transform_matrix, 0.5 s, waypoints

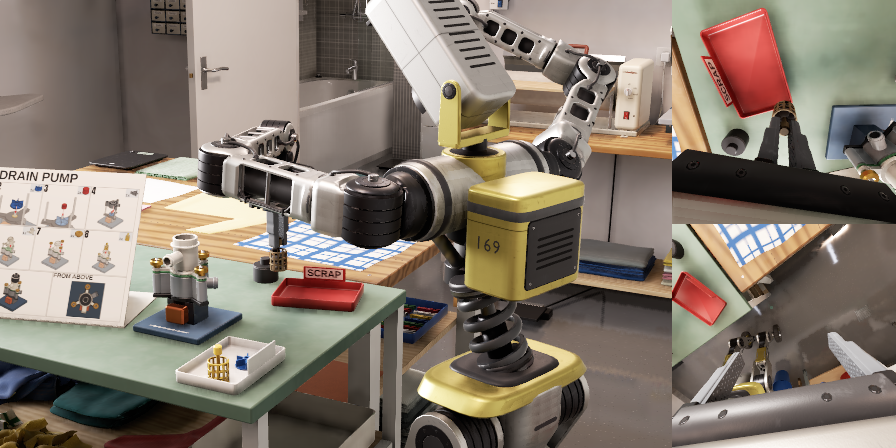R 370 -350 360, 0 0 -100, 0 -100 0, 110. L 500 35 135, -1 0 -100, -11 99 1, 12. Base. Camera -962 1222 704, 71 -65 -27, -68 -74 0
right matrix: 1.000 -0.001 0.000 0.370 -0.001 -1.000 0.000 -0.350 0.000 0.000 -1.000 0.360; gripper: 0.110
left matrix: -0.994 -0.106 -0.008 0.500 -0.106 0.994 0.004 0.035 0.008 0.005 -1.000 0.135; gripper: 0.012
base: 0.000 0.000 0.000

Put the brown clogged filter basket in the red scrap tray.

left matrix: -0.995 -0.098 -0.006 0.494 -0.098 0.995 0.000 -0.018 0.006 0.001 -1.000 0.084; gripper: 0.000
